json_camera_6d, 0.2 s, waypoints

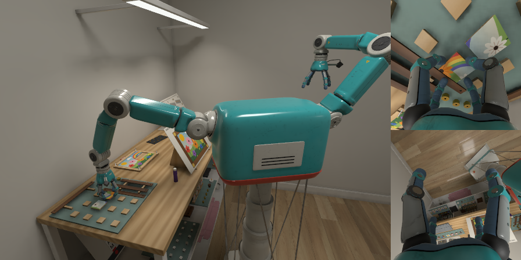R 650 -241 1110, 4 94 35, -99 7 -8, 126, tips 0 -73 123, 72 0 123, 0 72 123, -72 0 123. L -422 308 1006, 4 94 35, -30 34 -89, 52, tips 0 33 123, 32 0 123, 0 -33 123, -33 0 123. Base. Camera 654, -4 -94 -35
{"right": {"position": [0.650, -0.241, 1.110], "rotation": [0.102, 0.343, -0.934, -0.994, 0.072, -0.082], "gripper": 0.126, "thumb": [0.000, -0.073, 0.123], "index": [0.072, 0.000, 0.123], "middle": [0.000, 0.072, 0.123], "ring": [-0.072, 0.000, 0.123]}, "left": {"position": [-0.422, 0.308, 1.006], "rotation": [0.954, 0.062, -0.292, -0.295, 0.342, -0.892], "gripper": 0.052, "thumb": [0.000, 0.033, 0.123], "index": [0.032, 0.000, 0.123], "middle": [0.000, -0.033, 0.123], "ring": [-0.033, 0.000, 0.123]}, "base": [0.000, 0.000, 0.000]}

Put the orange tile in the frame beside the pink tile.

{"right": {"position": [0.650, -0.241, 1.110], "rotation": [0.102, 0.343, -0.934, -0.994, 0.072, -0.082], "gripper": 0.126, "thumb": [0.000, -0.073, 0.123], "index": [0.072, 0.000, 0.123], "middle": [0.000, 0.072, 0.123], "ring": [-0.072, 0.000, 0.123]}, "left": {"position": [-0.423, 0.309, 1.004], "rotation": [0.954, 0.062, -0.292, -0.295, 0.342, -0.892], "gripper": 0.052, "thumb": [0.000, 0.033, 0.123], "index": [0.033, 0.000, 0.123], "middle": [0.000, -0.033, 0.123], "ring": [-0.033, 0.000, 0.123]}, "base": [0.000, 0.000, 0.000]}
